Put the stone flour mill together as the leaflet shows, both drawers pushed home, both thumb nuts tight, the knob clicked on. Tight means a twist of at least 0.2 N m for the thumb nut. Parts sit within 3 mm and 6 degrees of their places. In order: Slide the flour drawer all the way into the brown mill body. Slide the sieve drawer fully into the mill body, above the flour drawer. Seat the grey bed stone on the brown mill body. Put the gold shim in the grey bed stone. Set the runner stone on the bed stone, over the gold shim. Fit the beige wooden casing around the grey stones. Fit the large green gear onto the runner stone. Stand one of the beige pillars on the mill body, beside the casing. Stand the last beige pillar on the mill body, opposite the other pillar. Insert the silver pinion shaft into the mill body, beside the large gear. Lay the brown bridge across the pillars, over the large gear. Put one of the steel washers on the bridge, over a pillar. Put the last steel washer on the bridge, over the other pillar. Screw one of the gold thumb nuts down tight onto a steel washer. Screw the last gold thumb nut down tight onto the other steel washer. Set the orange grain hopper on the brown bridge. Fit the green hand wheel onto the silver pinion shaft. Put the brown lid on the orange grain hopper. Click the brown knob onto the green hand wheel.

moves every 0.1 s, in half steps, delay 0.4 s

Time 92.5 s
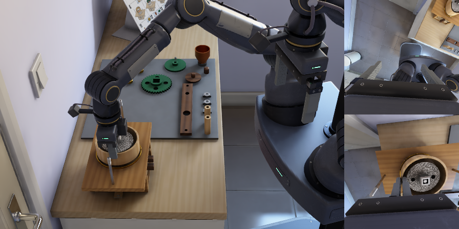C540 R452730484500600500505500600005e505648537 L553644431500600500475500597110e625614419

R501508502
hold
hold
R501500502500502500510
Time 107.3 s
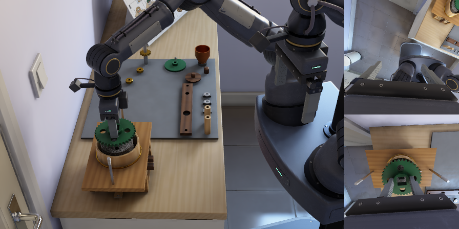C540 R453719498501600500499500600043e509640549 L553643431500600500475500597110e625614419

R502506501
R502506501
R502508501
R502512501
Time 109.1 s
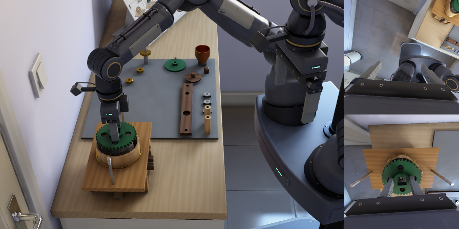C540 R453722499501600499498501600043e508641549 L553644431500600500475500597110e625614419

R501504502
R501506502
R501506502
R502506501
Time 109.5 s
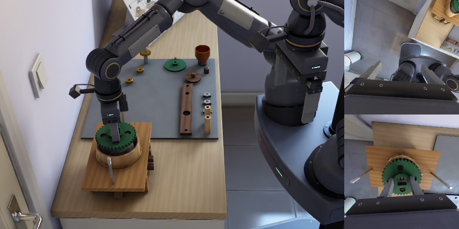C540 R453722498502600501488500599043e508642549 L553644431500600500475500597110e625614419

R502508501
R502508501
R502508501
R502504501
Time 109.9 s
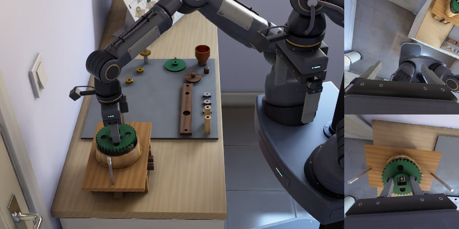C540 R453724498502600500487500599043e507643549 L553643431500600500475500597110e625614419

hold
hold
R502496501499502502500
R502498501499508502500
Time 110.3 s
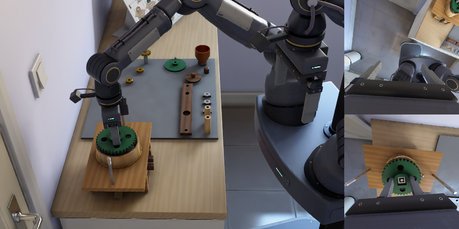C540 R453726498502600500487500599043e507643549 L553643431500600500475500597110e625614419

R503498503500514500500
R503498503500516500500
R503498503500518500500
R504498501500518500500
R503498503500516500500
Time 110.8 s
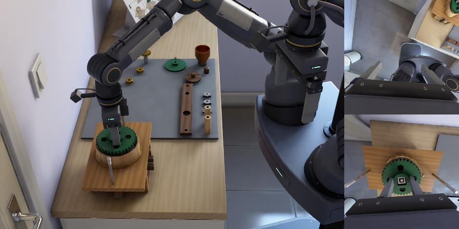C540 R453726498501600500489500599043e507643549 L553643431500600500475500597110e625614419

R504500501500502500500
R501500502500490500500
R502502501
R502502501500496500500
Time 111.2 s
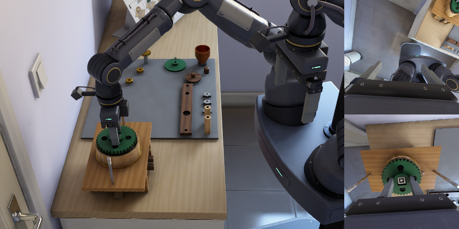C540 R453726498501600500503500600043e507643548 L553644431500600500475500597110e625614419

R502502501
hold
hold
hold
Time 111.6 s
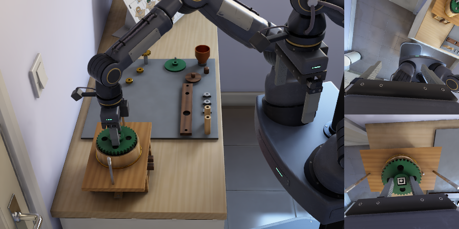C540 R453727498501600500500500600043e507643548 L553644431500600500475500597110e625614419

R502498501500500500510
R502498501500500500509
hold
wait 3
R504494501
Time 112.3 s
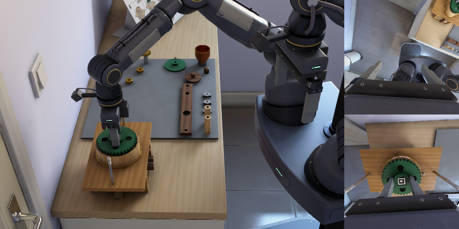C540 R453727498501600500499500600043e507643548 L553644431500600500475500597110e625614419

R504484501
R516470509
R539462524
R565466540500502500478
R585482552e553446560
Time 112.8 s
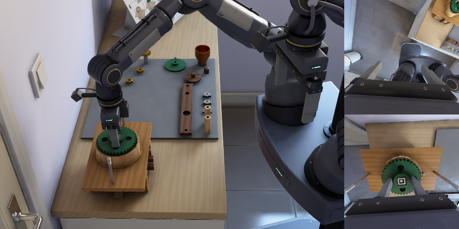C540 R453727498502600500499500600052e507643548 L553644431500600500475500597110e625614419

R595500560500504500500e558450563
R600512563
R599518559500502500500
R597520558500502500500
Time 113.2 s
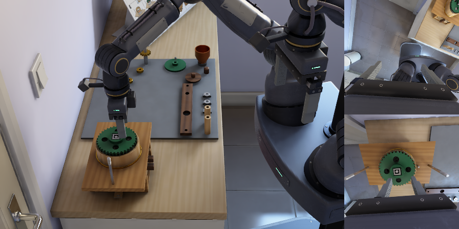C540 R460721503501600500500500600052e513636553 L553644431500600500475500597110e625614419

R597524558
R595528558500502500500
R594532557500502500500
R594536557
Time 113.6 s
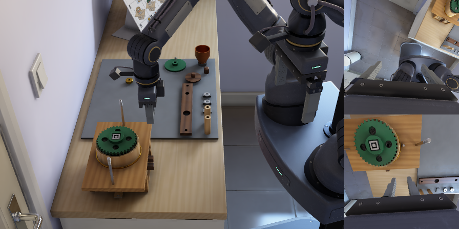C540 R479722514501600500501500600030e526626565 L553643431500600500475500597110e625614419

R592540555500502500500
R587542551500504500500
R574542545
R555536533
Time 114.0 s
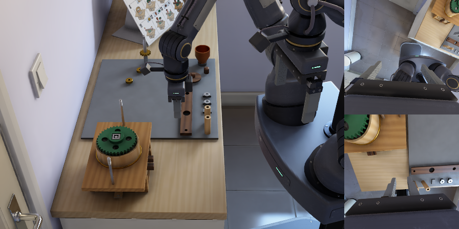C540 R498728526500600500503500600030e538619571 L553643431500600500475500597110e625614419

R534524519
R515510507
hold
hold
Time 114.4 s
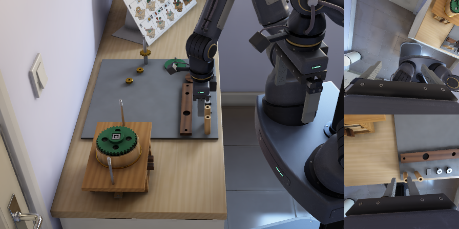C540 R514736536499600500505500600030e546616574 L553643431500600500475500597110e625614419

hold
hold
R500500500
hold
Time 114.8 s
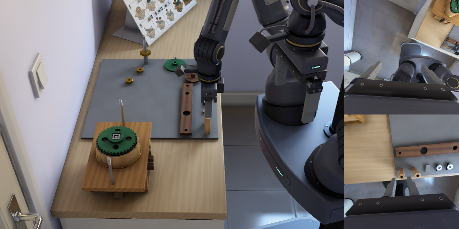C540 R520740539500600500505500600030e546616574 L553643431500600500475500597110e625614419

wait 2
R502518501e476512503
R502536501
R502550501
R500550500
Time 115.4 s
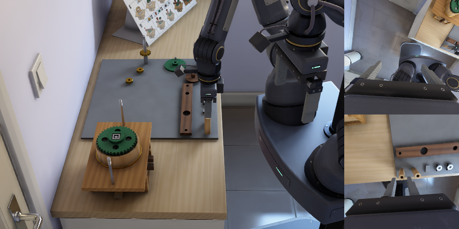C540 R520740539500600500505500600030e546616574 L553643431500600500475500597110e625614419

R502542501
R502530501
R502514501
hold
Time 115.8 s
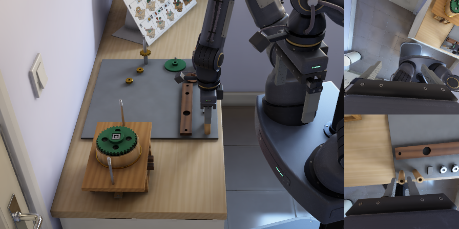C540 R519746539500600500505500600030e538620573 L553643431500600500475500597110e625614419

hold
hold
R502500501
hold
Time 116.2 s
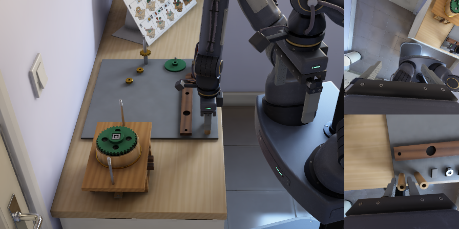C540 R520753539500600500505500600030e530624570 L553643431500600500475500597110e625614419

R502500501500500500470
R502498501
hold
hold
hold
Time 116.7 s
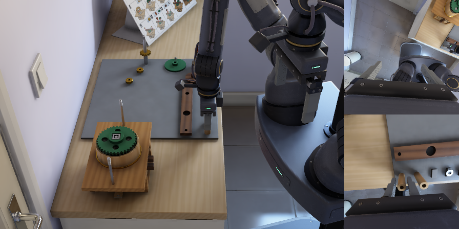C540 R519753539500600500505500600030e530624570 L553643431500600500475500597110e625614419

hold
R502488501
R502470501
R492448491
R478428477
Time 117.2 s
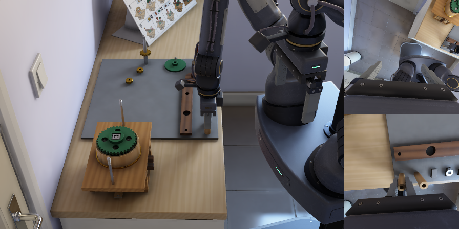C540 R519753539500600500505500600019e530624570 L553643431500600500475500597110e625614419

R460420459
R446424442
R437434431
R431440425
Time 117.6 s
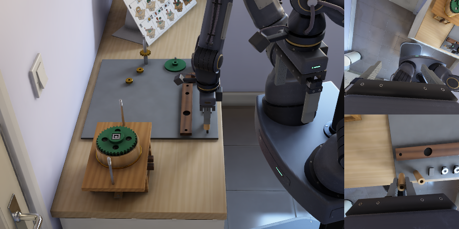C540 R519748539500600500505500600019e536621572 L553643431500600500475500597110e625614419

R430446427
R427448424
R427450424e449522468
R427452424e446526463
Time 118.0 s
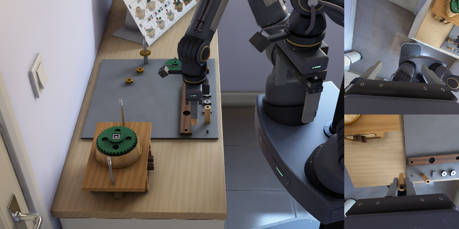C540 R507731526500600500505500600019e541618571 L553643431500600500475500597110e625614419

R427456424e448528457
R427458424
R425460421
R425462423
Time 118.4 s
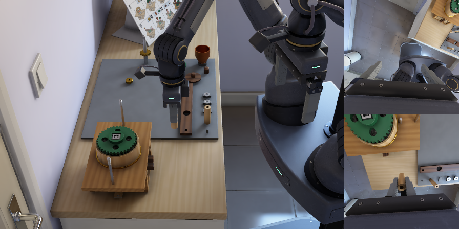C540 R491720510500600500505500600019e532621565 L553643431500600500475500597110e625614419

R424464421
R422464420
R424468421
R425470423
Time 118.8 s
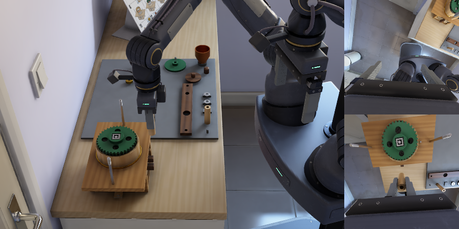C540 R476712494501600500505500600019e522627555 L553643431500600500475500597110e625614419

R435480432
R450492450
R469498470
R485500487
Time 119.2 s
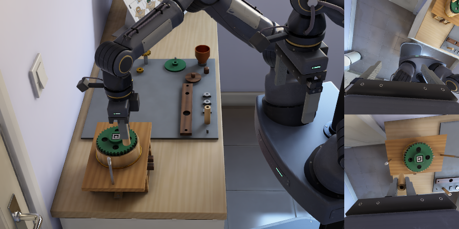C540 R460705478501600500505500600019e513636539 L553644431500600500475500597110e625614419

hold
hold
hold
hold
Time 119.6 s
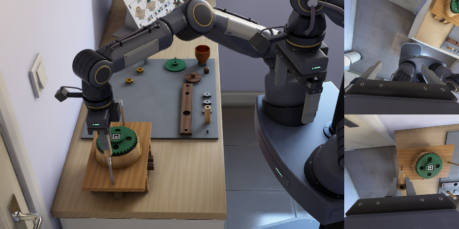C540 R451704468500600500505500600019e508648523 L553644431500600500475500597110e625614419

R503498503
hold
hold
R503498503
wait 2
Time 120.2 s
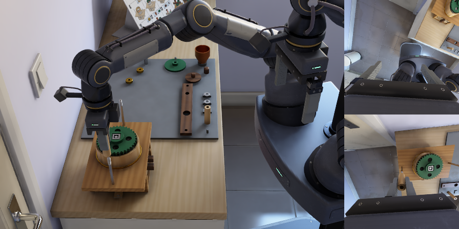C540 R451704468500600500505500600019e508648522 L553644431500600500475500597110e625614419

hold
R501502502
R503508503
R503510503
R503510503
R501508502
R501508502
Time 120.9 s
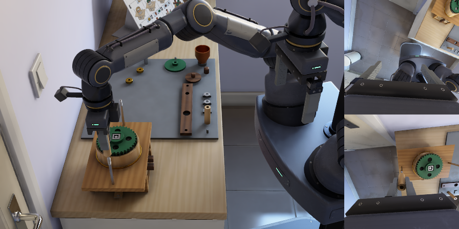C540 R451704468500600500505500600019e508648522 L553644431500600500475500597110e625614419

R501506502
R503508503
R504508501
R502508501
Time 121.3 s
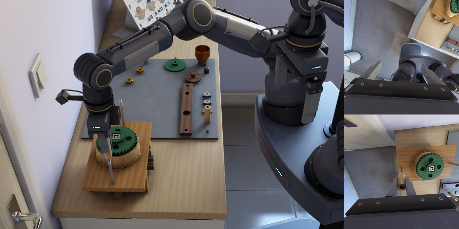C540 R451707468500600500505500600019e508648523 L553644431500600500475500597110e625614419

hold
hold
hold
R503518503
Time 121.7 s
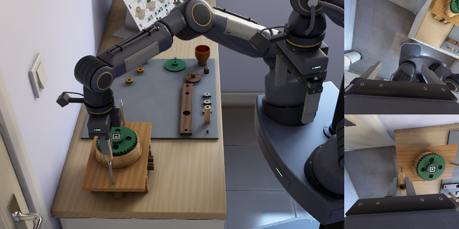C540 R451709468500600500505500600019e508648524 L553644431500600500475500597110e625614419

R503540503e487516509
R501556502e485522508
R501560502
R501560502
R504560501
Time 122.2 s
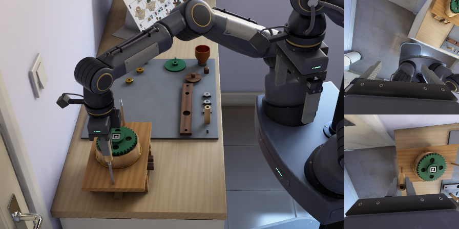C540 R451710468500600500505500600019e507648524 L553644431500600500475500597110e625614419

R502552501
R501542502
R501530502
R502520501
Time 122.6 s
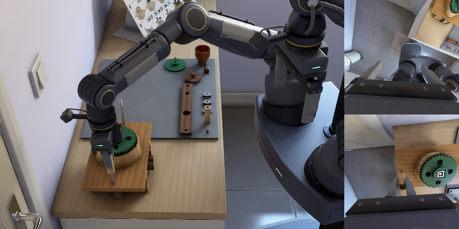C540 R451723469500600500505500600019e505652525 L553644431500600500475500597110e625614419

hold
R501502502
hold
hold
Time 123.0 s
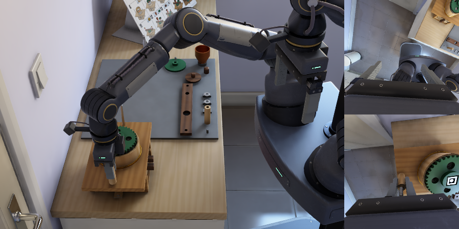C540 R451731469500600500505500600019e503656525 L553644431500600500475500597110e625614419

R501498502
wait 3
R502498501500500500510
R502498501500500500509
hold
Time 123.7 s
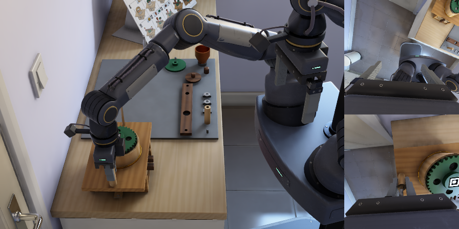C540 R451733468500600500505500600019e503656525 L553644431500600500475500597110e625614419

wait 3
R501494502
R501484502
R501470502
R502454501
R505436504
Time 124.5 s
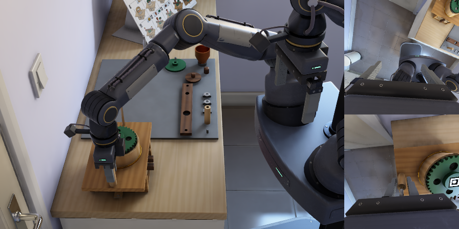C540 R451733468500600500505500600028e503656525 L553644431500600500475500597110e625614419

R512416508
R524404518
R545410530
R563430546500500500503
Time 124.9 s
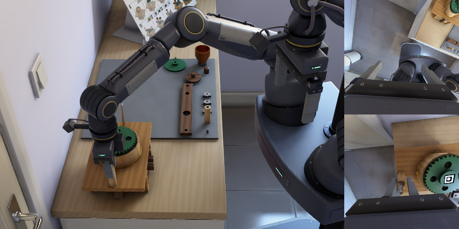C540 R451729469500600500505500600028e504654525 L553644431500600500475500597110e625614419

R577456563e539430580
R583480571
R582502575
R580514576
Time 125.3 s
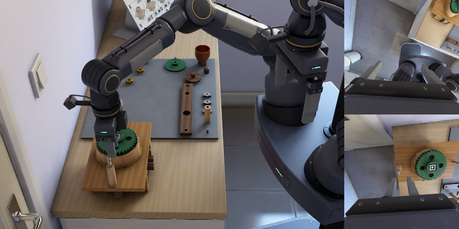C540 R456710471500600500505500600028e509643529 L553644431500600500475500597110e625614419

R576524579
R572530580
R570536579
R570538581
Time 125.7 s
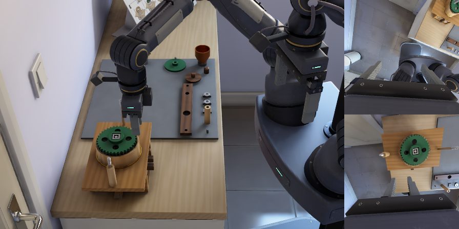C540 R472705485499600500505500600031e518629546 L553643431500600500475500597110e625614419

R565540582
R561542583
R559546582
R557546582
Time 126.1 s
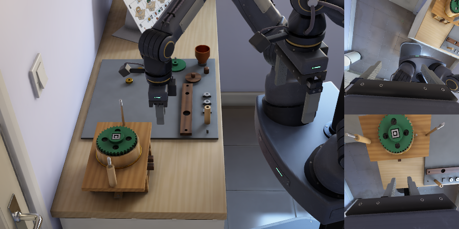C540 R487711501499600500505500600031e530622559 L553644431500600500475500597110e625614419

R558548584
R556548586
R553550587
R550550584
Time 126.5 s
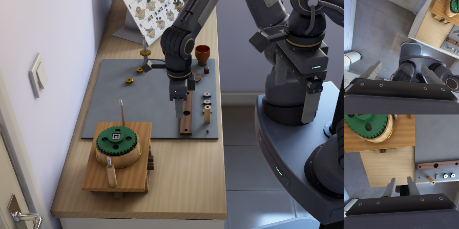C540 R498719515500600500505500600031e540617568 L553643431500600500475500597110e625614419

R547548581
R543540571
R535530556
R526518537
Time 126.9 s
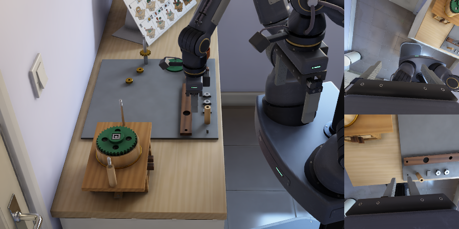C540 R510730535500600500505500600031e549615574 L553643431500600500475500597110e624614419

R513508519
hold
hold
hold
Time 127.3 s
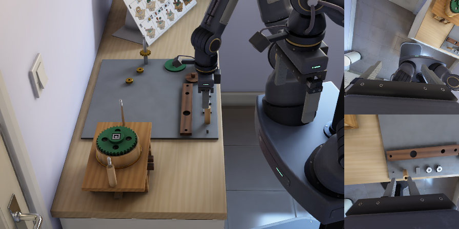C540 R518738548500600499505501600031e553615576 L553643431500600500475500597110e625614419

hold
hold
R501500498
hold
hold
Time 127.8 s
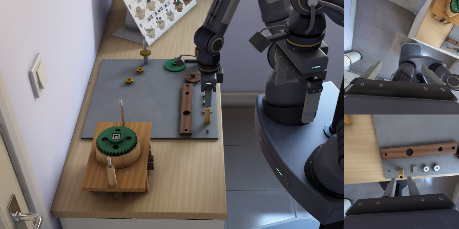C540 R520740552500600500505500600031e553615577 L553643431500600500475500597110e625614419

hold
R500516500
R500536500e453520509
R500548500
R502550501
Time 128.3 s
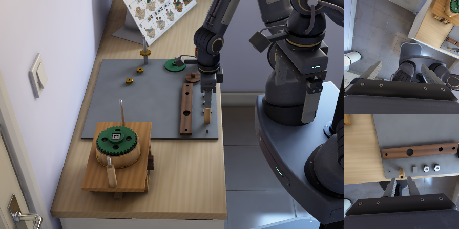C540 R520740552500600500505500600031e553615577 L553643431500600500475500597110e625614419

R502542499
R502530499
R502516501
R502504501
